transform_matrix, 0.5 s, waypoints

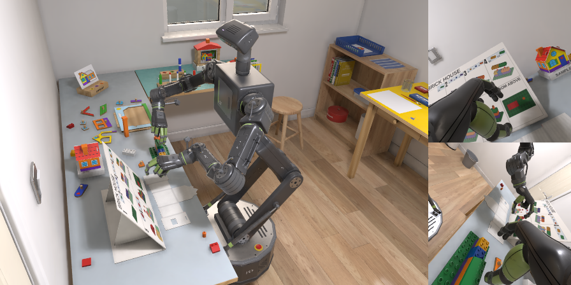R 370 -163 114, 22 11 -97, 1 99 11, 78, tips 15 1 124, 24 94 125, 7 94 125, -10 40 66, -21 39 59. L 456 97 114, 55 -16 -82, -83 -5 -55, 54, tips 15 -12 124, 23 -81 126, 7 -81 125, -10 -40 66, -21 -39 59. Base. Camera 674 1317 1109, -31 -77 -56, -93 35 3
right matrix: -0.975 0.006 0.224 0.370 0.031 0.994 0.108 -0.163 -0.222 0.112 -0.969 0.114; gripper: 0.078; thumb: 0.015 0.001 0.124; index: 0.024 0.094 0.125; middle: 0.007 0.094 0.125; ring: -0.010 0.040 0.066; little: -0.021 0.039 0.059
left matrix: -0.048 -0.833 0.551 0.456 -0.985 -0.051 -0.163 0.097 0.164 -0.551 -0.819 0.114; gripper: 0.054; thumb: 0.015 -0.012 0.124; index: 0.023 -0.081 0.126; middle: 0.007 -0.081 0.125; ring: -0.010 -0.040 0.066; little: -0.021 -0.039 0.059
base: 0.000 0.000 0.000

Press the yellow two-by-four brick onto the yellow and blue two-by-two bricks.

right matrix: -0.846 -0.010 0.533 0.378 0.043 0.995 0.087 -0.169 -0.531 0.096 -0.842 0.113; thumb: 0.015 0.000 0.124; ring: -0.010 0.040 0.065
left matrix: -0.047 -0.833 0.551 0.456 -0.985 -0.052 -0.163 0.097 0.164 -0.551 -0.818 0.114; thumb: 0.016 -0.012 0.124; index: 0.023 -0.082 0.125; middle: 0.007 -0.082 0.125
